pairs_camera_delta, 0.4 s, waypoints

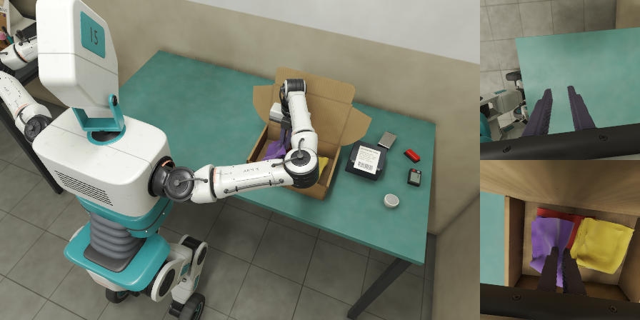R 166 -57 1231, -1 63 78, 91 32 -26, 9. L -537 -273 1303, 0 63 78, 33 -73 60, 30. Base. Camera 1018, 1 -63 -77

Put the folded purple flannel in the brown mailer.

R: position x=+21 y=+17 z=+6 rotation rx=+0.0 ry=+0.8 rz=+0.7 grip=-4 | L: position x=+0 y=+0 z=+0 | base forward=+0 left=+0 turn_left=+0.0
